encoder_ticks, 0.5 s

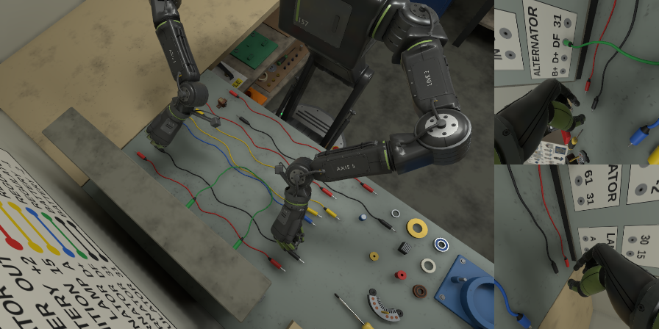R joints 94 30 -113 92 42 -75 48, 599 -218 87, 11 -62 -78, 97 25 -6, 10, tips 15 29 124, 15 64 125, 6 43 74, -10 40 66, -21 39 60. L joints 101 39 -125 94 42 -64 49, 592 308 74, 8 62 -78, -97 22 7, 9, tips 15 -30 125, 15 -64 125, 7 -44 74, -10 -41 66, -21 -39 60. Torso joints 456. Base. Camera 732 302 922, -26 -27 -93, -64 77 -5
3122,2392,765,3091,2528,1198,2596,10,15,29,124,15,64,125,6,43,74,-10,40,66,-21,39,60,3196,2495,627,3118,2531,1315,2611,9,15,-30,125,15,-64,125,7,-44,74,-10,-41,66,-21,-39,60,456,0,0,2048

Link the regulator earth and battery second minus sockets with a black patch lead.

3057,2315,756,2945,2498,1153,2701,10,15,29,124,15,65,125,6,43,74,-10,40,66,-21,39,60,3121,2409,635,2993,2522,1242,2739,9,15,-29,125,15,-64,125,6,-44,74,-10,-41,66,-21,-39,60,456,0,0,2048
